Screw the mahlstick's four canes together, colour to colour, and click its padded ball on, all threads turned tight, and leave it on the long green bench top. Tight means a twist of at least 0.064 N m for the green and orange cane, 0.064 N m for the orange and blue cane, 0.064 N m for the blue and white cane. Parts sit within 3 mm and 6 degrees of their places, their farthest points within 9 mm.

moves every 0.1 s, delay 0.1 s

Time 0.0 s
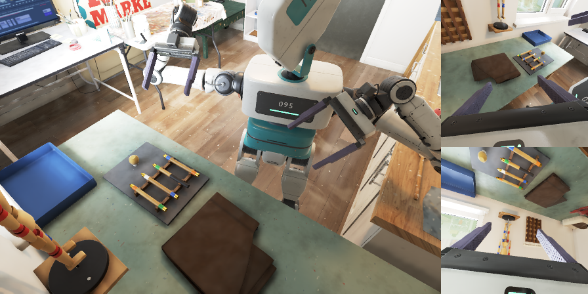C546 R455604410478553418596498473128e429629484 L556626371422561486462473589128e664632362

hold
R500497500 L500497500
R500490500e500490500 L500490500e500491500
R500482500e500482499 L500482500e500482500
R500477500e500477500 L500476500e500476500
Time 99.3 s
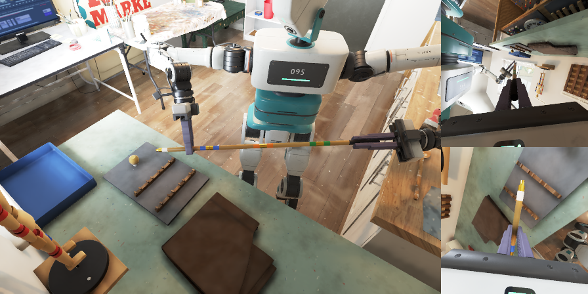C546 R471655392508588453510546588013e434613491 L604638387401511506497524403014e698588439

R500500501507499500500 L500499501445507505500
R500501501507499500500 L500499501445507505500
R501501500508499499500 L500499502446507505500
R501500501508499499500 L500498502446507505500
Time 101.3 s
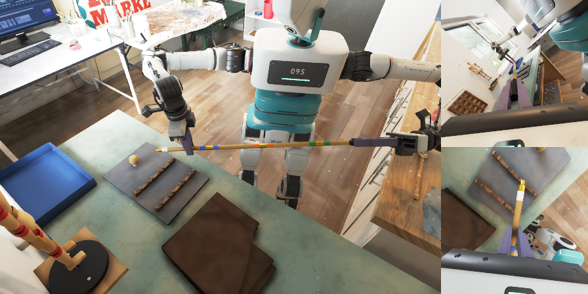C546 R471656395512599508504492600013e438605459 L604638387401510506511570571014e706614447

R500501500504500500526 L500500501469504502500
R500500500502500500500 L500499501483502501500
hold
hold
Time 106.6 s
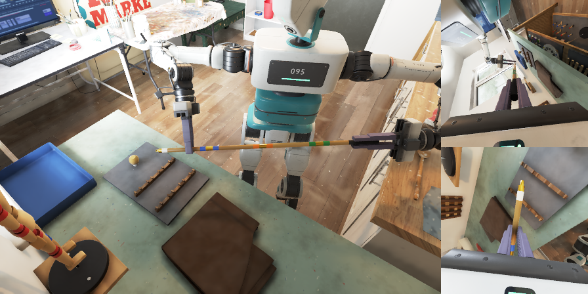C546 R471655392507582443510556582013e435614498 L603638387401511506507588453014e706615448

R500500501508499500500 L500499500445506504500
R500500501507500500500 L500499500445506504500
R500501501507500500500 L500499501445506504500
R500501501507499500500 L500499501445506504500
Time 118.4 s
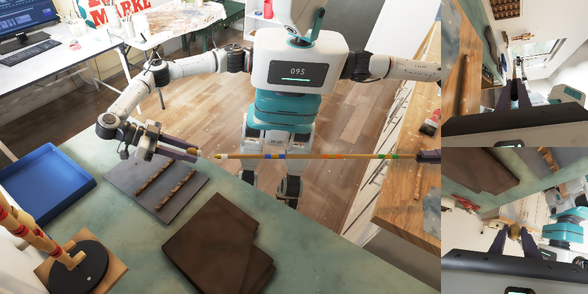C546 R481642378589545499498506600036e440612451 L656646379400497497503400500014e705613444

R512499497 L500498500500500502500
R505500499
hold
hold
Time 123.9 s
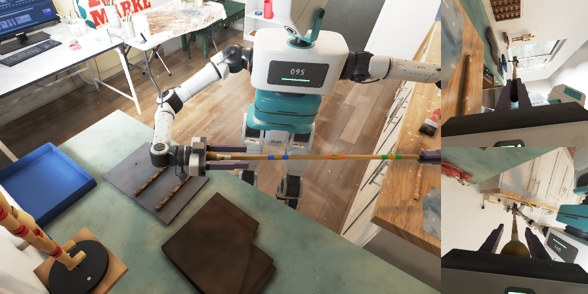C546 R518642376600507502498506600060e447643450 L657646378400497496503400500014e705614445

R504503500499500522500
R507504501500500523500
R510505501500500523500 L496501501
R513505501500500524500
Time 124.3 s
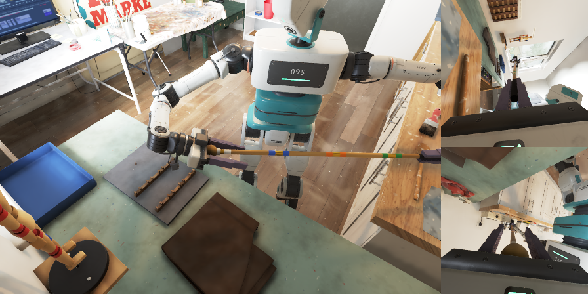C546 R517643376593536501497506600060e444634448 L658645379400493496507400500014e705614445

R517506502500500525500 L491502499
R521508503500499525500 L487504498
R527510503500498526500 L481505496
R502500499500500500500 L502501499500500502500
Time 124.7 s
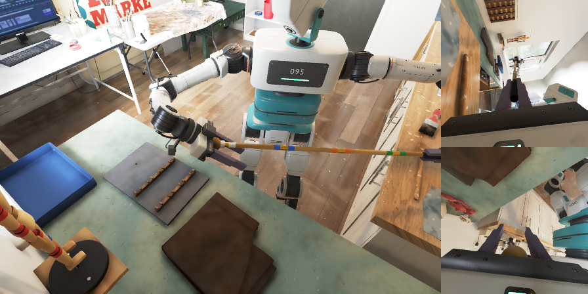C546 R515643375577564497499506600060e445625443 L660644379401490495510400501014e704613443

R497500497500501497500 L505500499
hold
R486498499500502499500
hold
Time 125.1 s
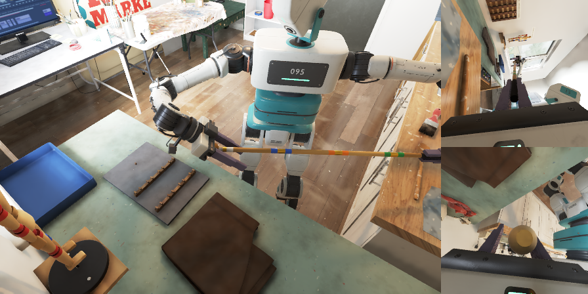C546 R515643374579562497499506600060e444626445 L658645379400493496507400501014e705613443

R500500500 L508497502500499505500
R494500501500500502500
R491498501500500503500 L505501501500499503500
R493497501498501508500
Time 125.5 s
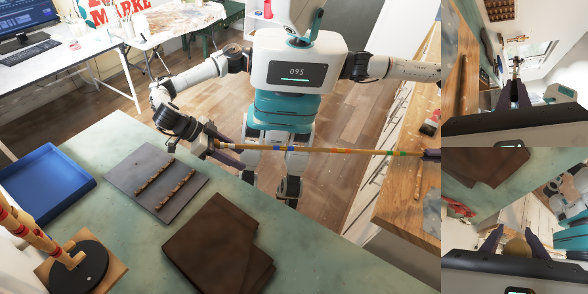C546 R514643375577563497499506600060e444626445 L660644379401490496510400501014e705613442

R496499500497502514500
R500500500497503519500
R503500500496503522500
R506500499496502523500
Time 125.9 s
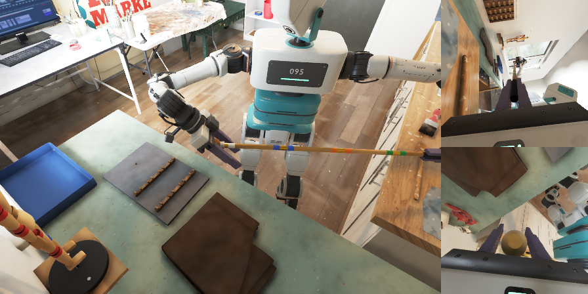C546 R512643375564576493500509600060e444621444 L660644379401490496510400502014e704613442

R509500499496502523500
R512499499496503523500
R515497500497503523500
R520496500497502523500e526475471
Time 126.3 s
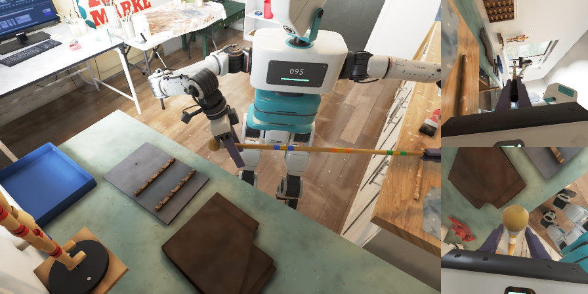C546 R515643375530594485500516599060e451611434 L660644379401490496510400502014e704613442

R527495500497502523500e532466471
R538493501498502518500e537458474
R548492503499501511500e541458478
R554492503500500505500e541465482
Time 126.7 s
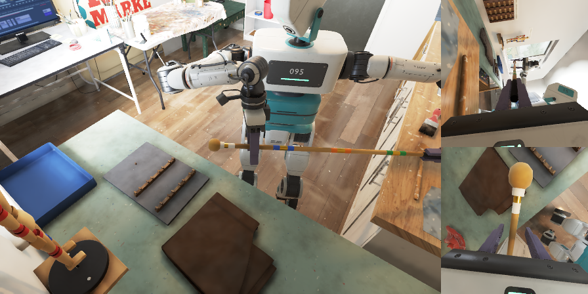C546 R525641376503598481498519598060e462599424 L660644379401490496510400502014e704613442

R556492502e542476483
R557492502500500500500e543484484
R558492503
R556493502
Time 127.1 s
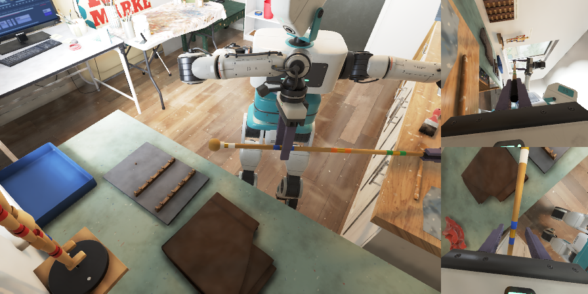C546 R548637377498598481497519598060e481587416 L660644379401490496510400502014e704613442

R554494502
R548496502
R541498501500500500480
R529500499
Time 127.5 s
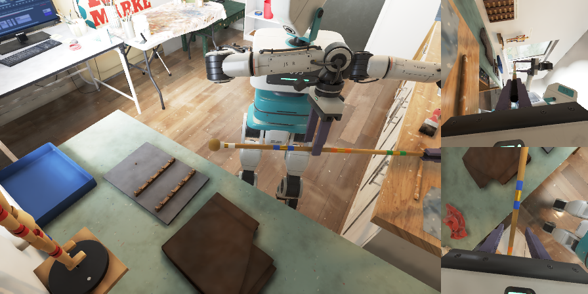C546 R570635379498598481497519598060e501584412 L660644379401490496510400502014e704613442

R519501499
R510501499
R505501498
R503501498
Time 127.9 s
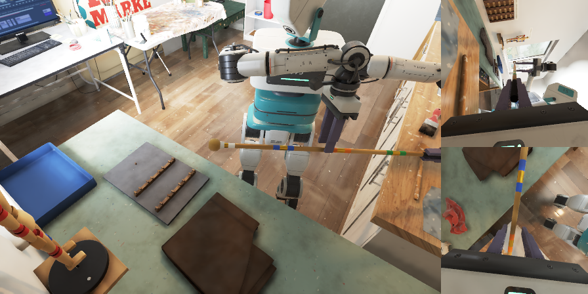C546 R578634379498598481497519598040e509584411 L660644379401490496510400502014e704613442

hold
hold
R502501499500500500500
hold
hold
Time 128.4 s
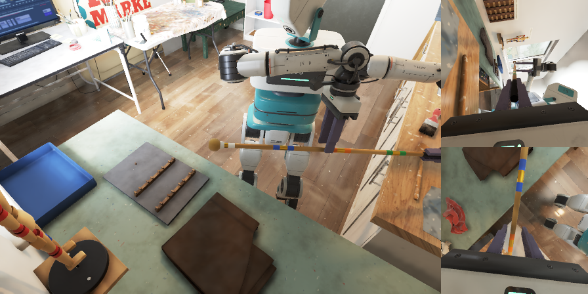C546 R578635379499598480497519598040e509584411 L660644379401490496510400502014e704613442

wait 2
R503501498
R504501497
R505501498
hold
R503501499
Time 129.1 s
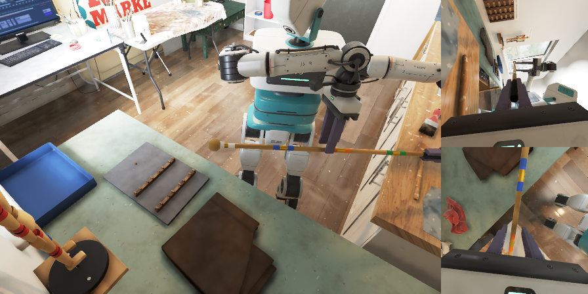C546 R579635379499598481497519598040e509584411 L660644379401490496510400502014e704613442

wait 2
R505503498500499501500
R507506497499499502500
R507508497
R505508497500500501500
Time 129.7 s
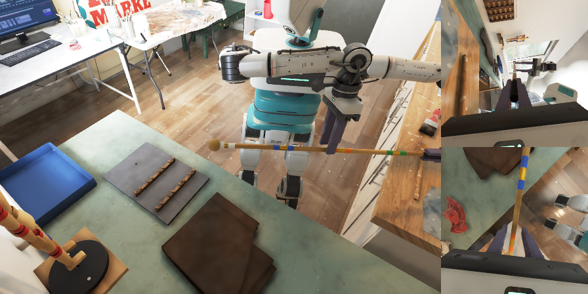C546 R580636378498598480496520598040e511584411 L660644379401490496510400502014e704613442

R503506497
hold
hold
R502501499500500501460
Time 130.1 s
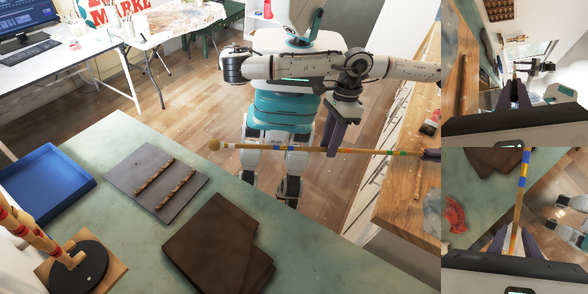C546 R580638378497598480496520598040e512585411 L660644379401490496510400502014e704613442

hold
hold
hold
hold
hold
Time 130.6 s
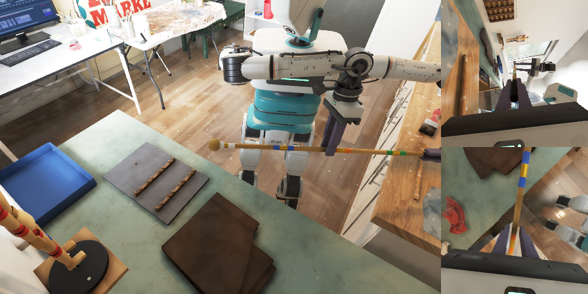C546 R580638378497598479496520598016e512585411 L660644379401490496510400502014e704613442

hold
hold
L504502499501499500540
L504502499501499500540
L503502500500500501540
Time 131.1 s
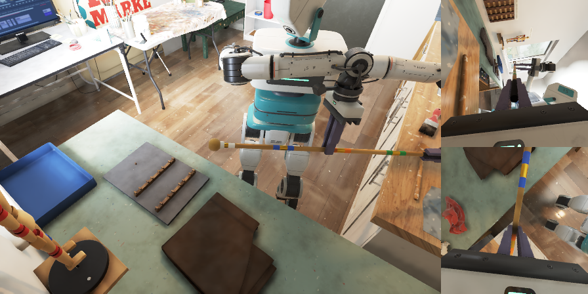C546 R580638378497598480496520598014e512585411 L660644379401491496509400501014e705613443

L502502500500500501534
hold
L501503499
L500503500
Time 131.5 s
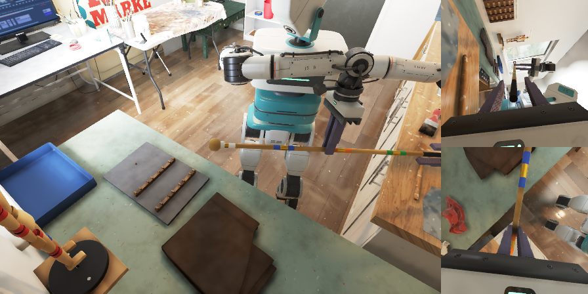C546 R580638378497598479496520598014e512585411 L660644379401490496509400502056e705613443

R501500499 L498502502
L496500504
L494498505
R501499500 L494498505
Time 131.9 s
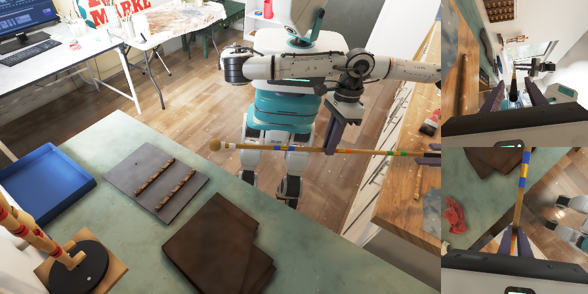C546 R581638377496598480496520598014e512585411 L659644380401490495510401502056e706615446

hold
hold
hold
R494500498 L498499501
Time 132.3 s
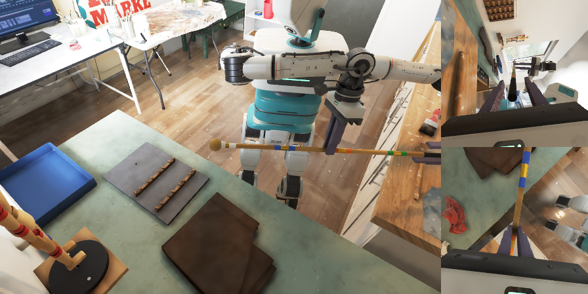C546 R581638377496598480496520598014e512585411 L658644381401490495510401501056e706617449

R486499496e486498501 L496498503e501512511
R473498490e477499501 L493496505e501520518
R464499484501501499500e471502501 L490494507e501522521
R462503476502505498500 L487493510
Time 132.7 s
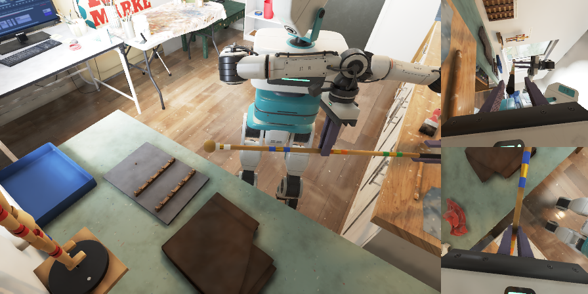C546 R572637374497598480496520598014e503585411 L656642383401490496510401502056e707624456

R466507471503511497500 L486491510
R476511473505516496500 L488492509
R484515477506520495500 L490494508
R490519481506521495500 L492495506
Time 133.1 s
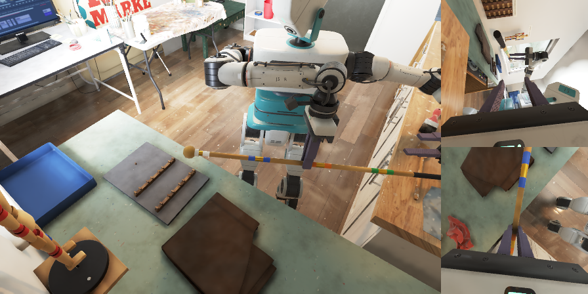C546 R560640364499599485511515598014e497589411 L650639386401490495510400501056e706630462

R494522483506521495500 L494496504
R496527484507521496500 L497498503
R497532485507520497500 L498499502
R498540486505517497500e507520494
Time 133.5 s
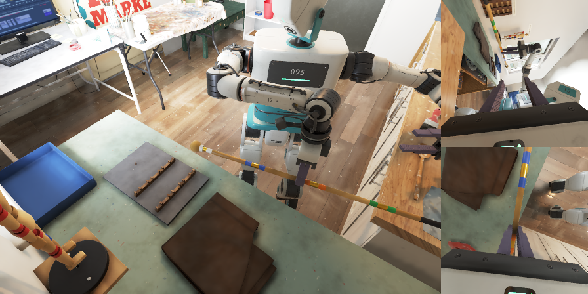C546 R557650356503600496543502590014e500596408 L648637389401490495510400501056e706632465

R499546486503512498500e507522495 L500500500
R500548488502506499500e506525497
R501547492e504524498
R500542495
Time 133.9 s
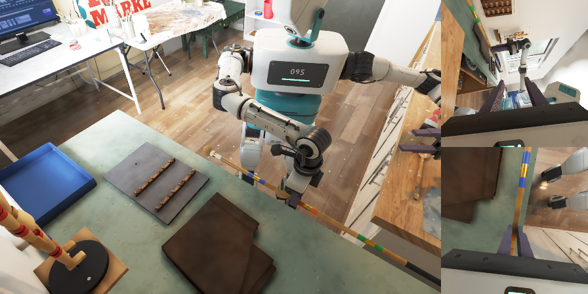C546 R556670351506600502559495580014e503606406 L647637389401490495510400501056e706632465

R500537496
R500532497
R501527499
R500521500
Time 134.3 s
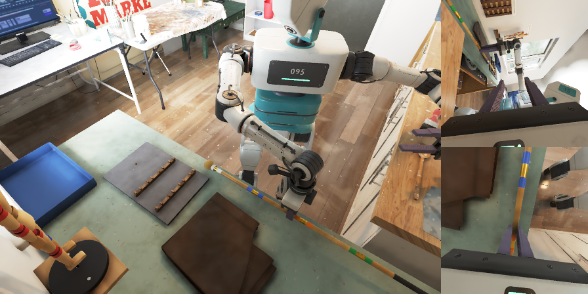C546 R556687349506600502559495580014e505615405 L648637389401490496510401501056e706632465

R500516500
R500511500
R500506500
R500502500
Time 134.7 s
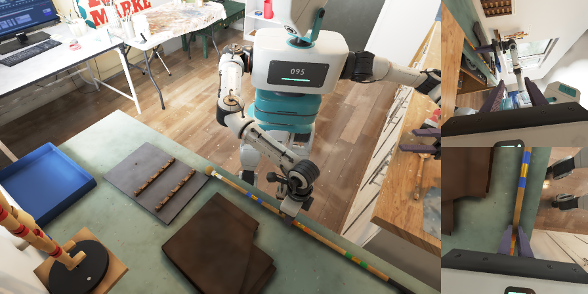C546 R556694349506600502559495580014e505620406 L648637389401490496510401501056e706632465

hold
hold
hold
R499501500500500500510
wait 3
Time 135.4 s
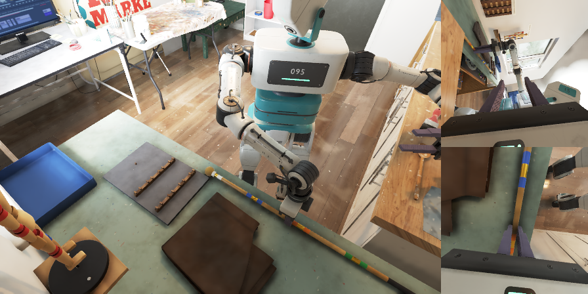C546 R556695349506600501559495580015e505620406 L648637389401490496510401502056e706632465

R500499500
R500493500
R499484500
R498471501499500499500e490482500
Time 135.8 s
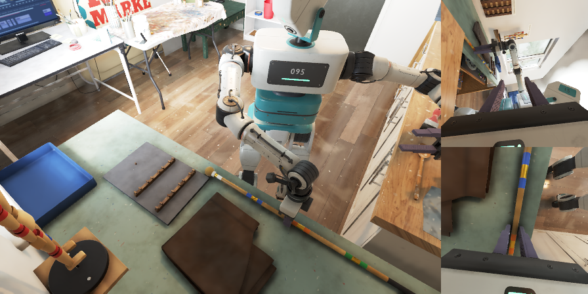C546 R556694349506600501559495580024e505620406 L648637389401490496510401501056e706632465

R497461501497500497500e483473501
R499464501494500492500e472457506
R500474500491501487500e466446512
R500480499489501484526e463453517
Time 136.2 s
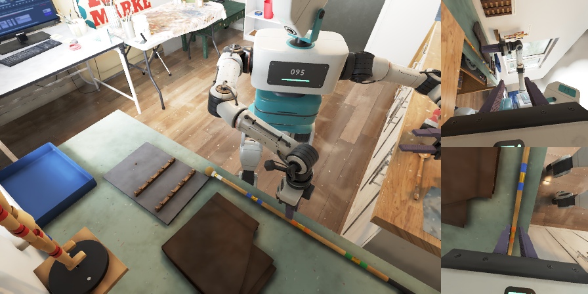C546 R556680349511599496559497581024e497607407 L648637389401490496510401501056e706632465

R501482499488501482500e461467520
R501482499487501481500e459479522
R501480499487501480500e459490522
R502480499487501480500e460499522
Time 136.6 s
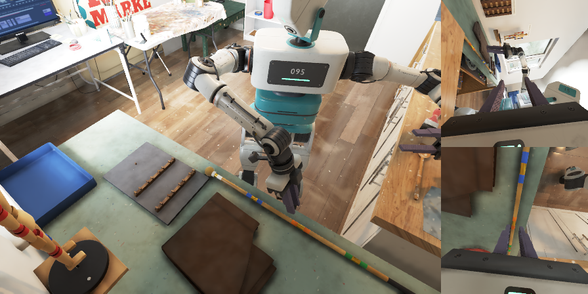C546 R556671348539589475560496580036e476591418 L648637389401490496510401502056e706632465

R501479499486501480500
R500477500486501481500
R500475501486501481500
R498474502488500484500
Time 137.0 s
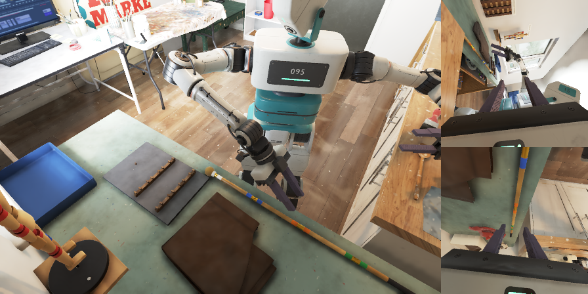C546 R556662348559570460560496580050e464593425 L648637389401490496510401502056e706632465

R496472504492500488500
R496475504495500492500e486500515
R497483504
R498490502499500499500
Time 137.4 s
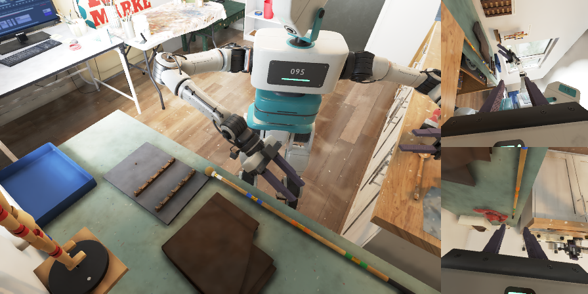C546 R554650350570551451559496580050e454596433 L647637389401490496510401502056e706632465

hold
hold
hold
hold
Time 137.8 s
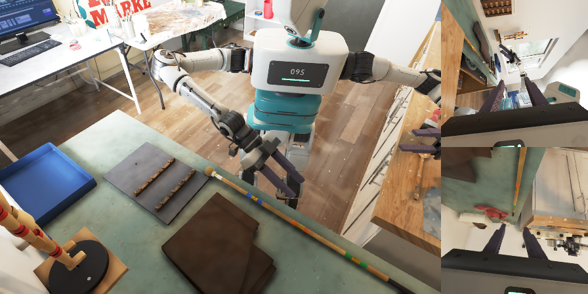C546 R554648350571551450559496580050e454596434 L648637389401490496510401501056e706632465

hold
R498500501
hold
hold
hold
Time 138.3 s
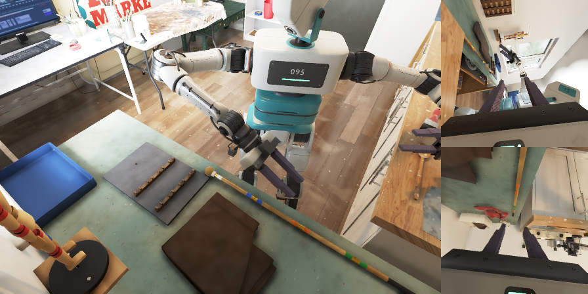C546 R553648351571551450559496580050e453596434 L647637389401490496510401502056e706632465

R500500500
hold
hold
hold
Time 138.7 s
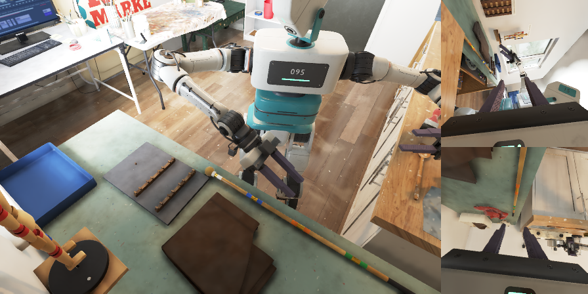C546 R553648351571551451559496580050e453596434 L648637389401490496510401501056e706632465

hold
hold
hold
hold
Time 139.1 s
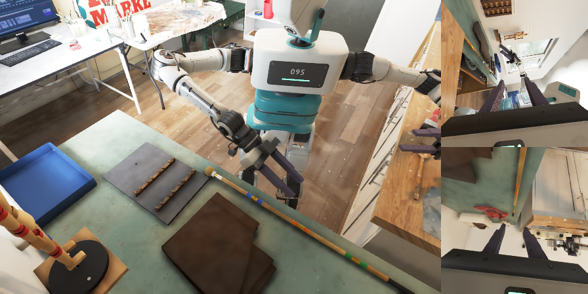C546 R553648351571551451559496580050e453596434 L648637389401490496510401501056e706632465

done
